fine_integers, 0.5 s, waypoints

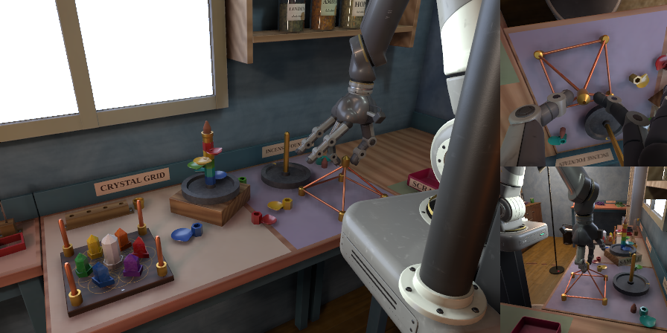R 497 -30 126, 0 11 -99, -5 99 11, 32, tips 0 -29 176, 30 124 157, 0 27 178, -30 124 157. Camera -316 446 519, 88 -23 -42, -25 -97 -1
49710,-3040,12618,780,-31346,-1652,3194,0,-2863,17577,3034,12440,15719,0,2661,17783,-3034,12435,15682

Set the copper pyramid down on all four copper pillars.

49676,-3018,12484,789,-31371,-1655,2205,0,-2258,17576,3034,12382,15741,0,2124,17782,-3034,12459,15747
